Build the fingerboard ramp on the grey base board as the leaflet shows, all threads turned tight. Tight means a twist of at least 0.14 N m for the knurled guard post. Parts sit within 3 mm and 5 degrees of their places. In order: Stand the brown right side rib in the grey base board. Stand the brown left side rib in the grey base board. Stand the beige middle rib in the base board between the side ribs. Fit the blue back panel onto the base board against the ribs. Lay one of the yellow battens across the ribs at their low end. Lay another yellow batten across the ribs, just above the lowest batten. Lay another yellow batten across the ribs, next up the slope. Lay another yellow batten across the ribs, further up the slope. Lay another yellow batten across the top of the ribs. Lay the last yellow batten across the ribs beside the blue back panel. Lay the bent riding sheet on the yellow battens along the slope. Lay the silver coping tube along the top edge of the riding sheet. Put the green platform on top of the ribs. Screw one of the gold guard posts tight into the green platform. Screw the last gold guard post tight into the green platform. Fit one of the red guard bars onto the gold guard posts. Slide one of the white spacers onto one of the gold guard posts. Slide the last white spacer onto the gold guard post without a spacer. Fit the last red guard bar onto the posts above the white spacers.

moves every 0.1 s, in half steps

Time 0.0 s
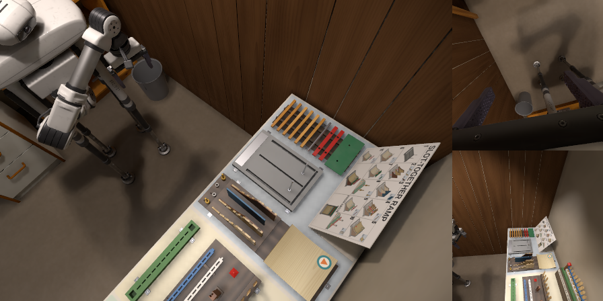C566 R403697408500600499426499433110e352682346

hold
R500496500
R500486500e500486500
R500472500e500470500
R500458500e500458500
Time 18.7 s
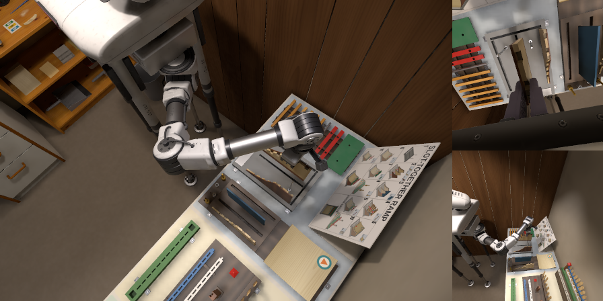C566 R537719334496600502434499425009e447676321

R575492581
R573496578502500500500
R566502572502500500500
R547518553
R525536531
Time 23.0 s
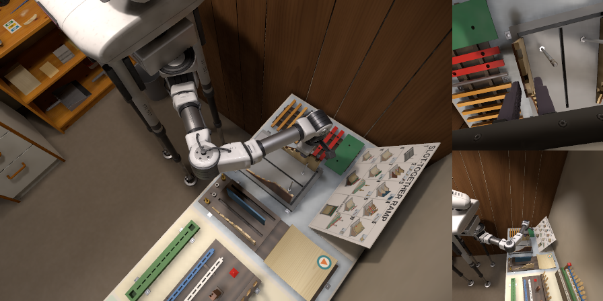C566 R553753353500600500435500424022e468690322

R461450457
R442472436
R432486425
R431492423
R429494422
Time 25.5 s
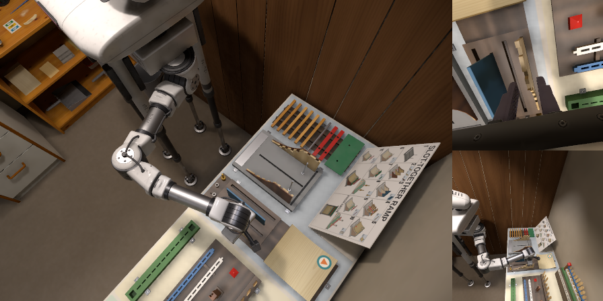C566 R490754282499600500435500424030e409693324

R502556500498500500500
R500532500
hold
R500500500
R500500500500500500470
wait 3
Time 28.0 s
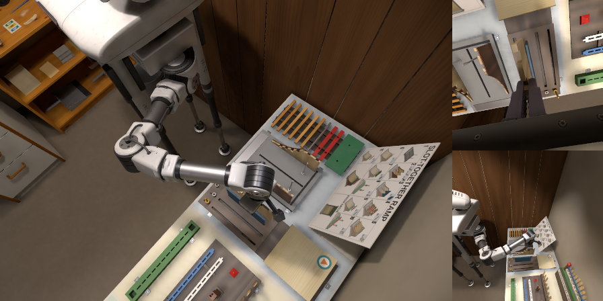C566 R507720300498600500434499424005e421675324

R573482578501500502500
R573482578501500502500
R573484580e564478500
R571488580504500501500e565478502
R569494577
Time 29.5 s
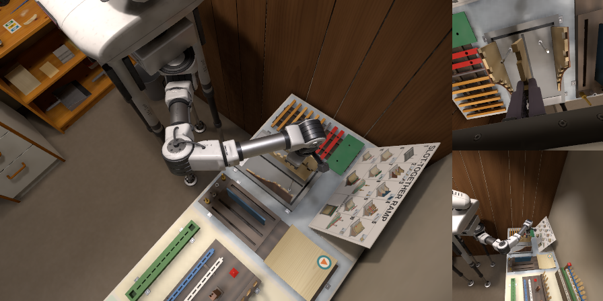C566 R540737337495600503434499425005e452678321

R500552500
R498552500
R500552500
R500548500
R500530500
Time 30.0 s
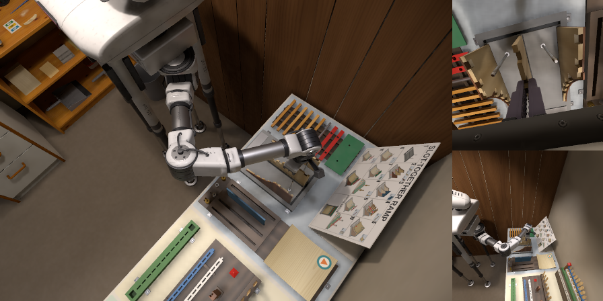C566 R540751337495600503434499424005e453685320

hold
hold
hold
hold
R500504500
R498510500
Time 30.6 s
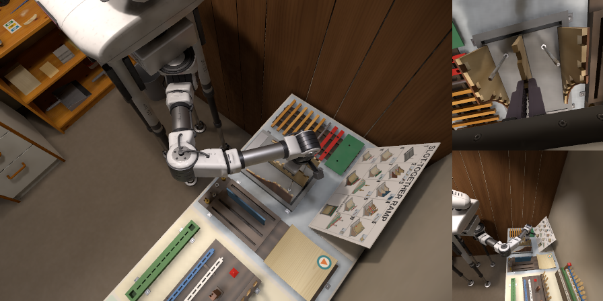C566 R539753336495600503434499424005e453686319

R498514500
R500516498
R503514497
R506516493
R506522493498500500500
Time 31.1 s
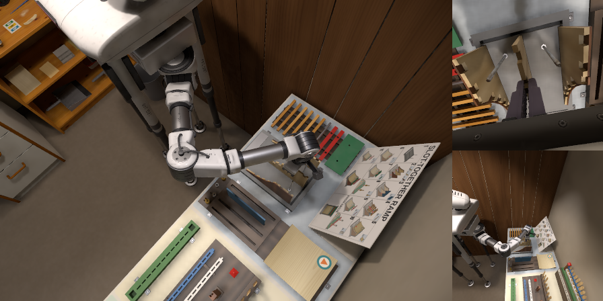C566 R539754337495600503434499424005e453687319

R503530495497500497500
R500536498495500495500
R500538498496500493500
R503534497
hold
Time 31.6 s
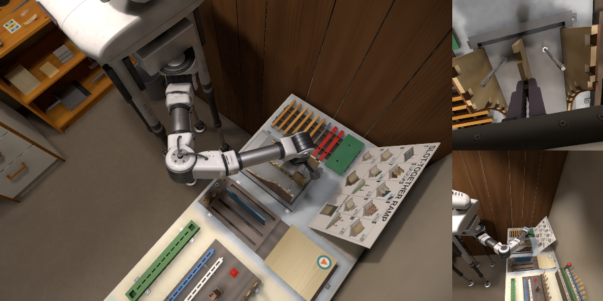C566 R539758337499600500434499424005e451688319

hold
R500496500498500500500
R500486500
R500474500
R500470498
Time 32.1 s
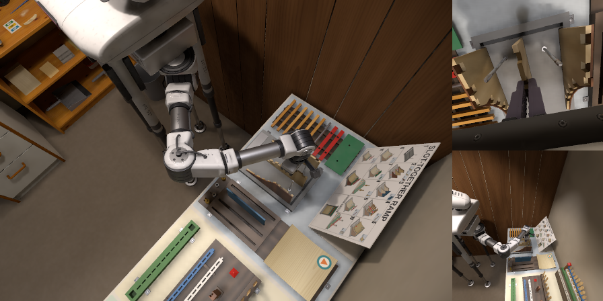C566 R539754337500600499434499425005e450686319

R500474498503500503500
R502478499506500508500
R502486500
hold
hold
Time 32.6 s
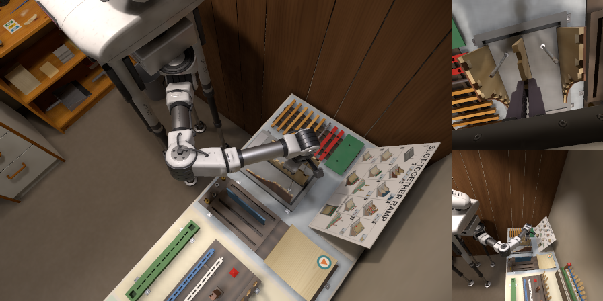C566 R539751337496600502434499425005e452685320

hold
R500510500503500503500
R500518498505500503500
R500522498
R500518498
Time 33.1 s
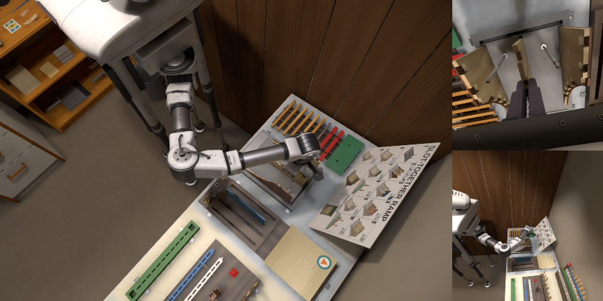C566 R539754336495600504434500424005e453687319

R503512497
R508510492
R506512493498500500500
R500514500497500497500
R495514503493500494500
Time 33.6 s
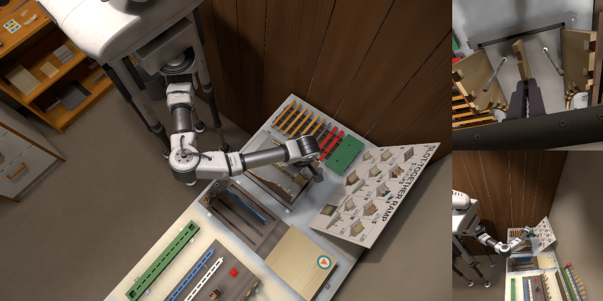C566 R540757336496600503434499424005e453688319

R495514505493500494500
R495512503
R498510501500500500500
hold
hold
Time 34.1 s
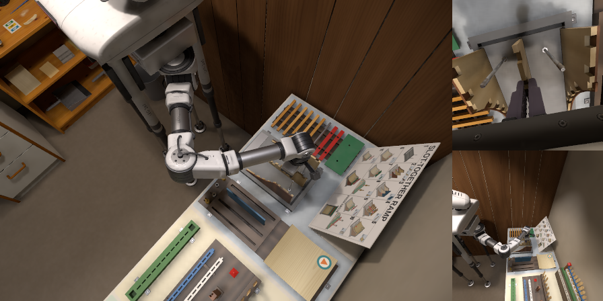C566 R539758336499600500434499424005e451688319

R500498500
R500486500
R500476500
R500470500
R500472500503500505500
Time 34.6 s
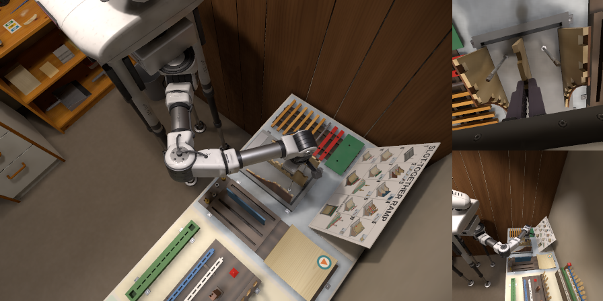C566 R539753336498600501434499425005e451686319

R500478498506500508500
R500486500
R500494500501500502500
hold
hold
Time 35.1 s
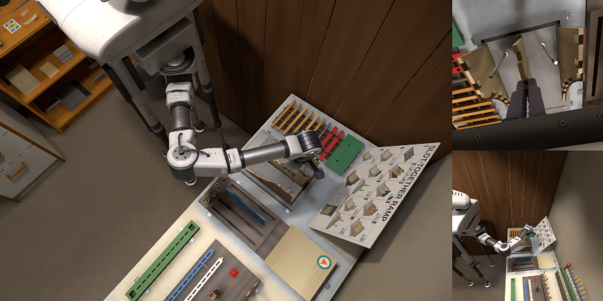C566 R539751336494600504434499424005e453685320

R500512500502500500500
R500520500
R500522500
R500518500
R503514497
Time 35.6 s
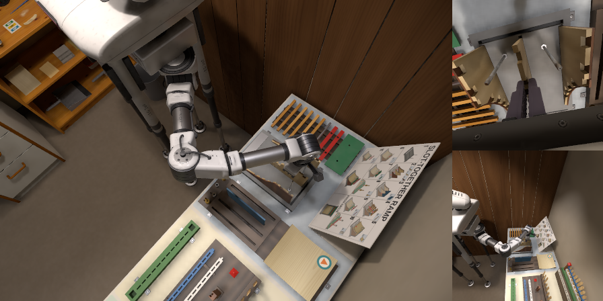C566 R539755336494600505434499424005e453687319

R508510492
R506510493499500498500
R500514500497500497500
R495516503495500495500
R495516505494500492500
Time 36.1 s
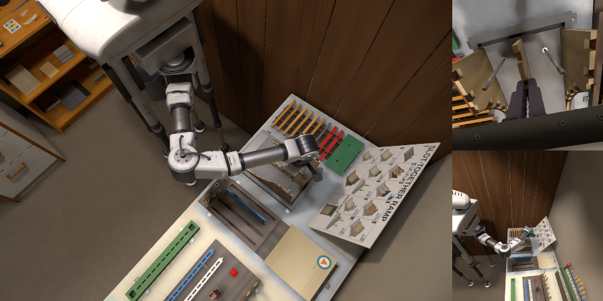C566 R539758336497600502434500425005e453688319

R495514503
R498512501
hold
hold
R500498500
R500488500
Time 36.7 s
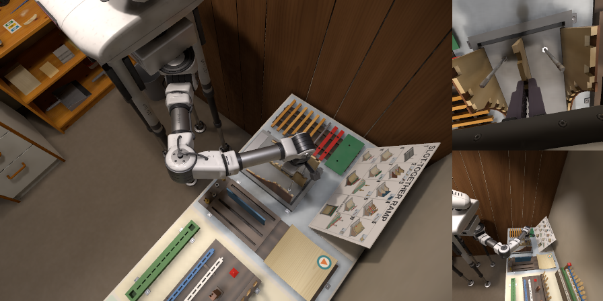C566 R539758336498600501434500424005e451688319

R500476500
R500470500501500502500
R500472498503500505500
R500478498506500508500
R502486500
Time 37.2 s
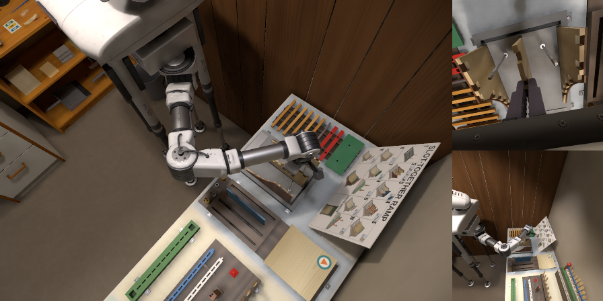C566 R539751336494600504434499425005e452686319

R500494500503500503500
hold
hold
R502508500499500498500
R502514500
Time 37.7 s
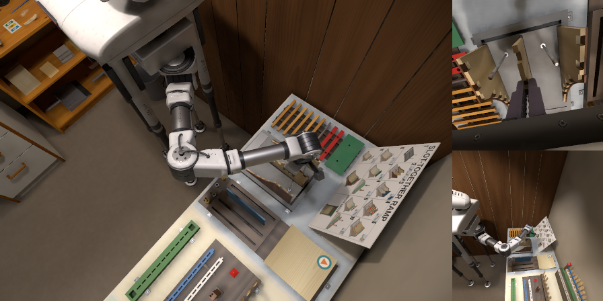C566 R539752336495600505434500424005e453686319

R500516500
R500516498
R503512497
R505508495
R503510497499500498500
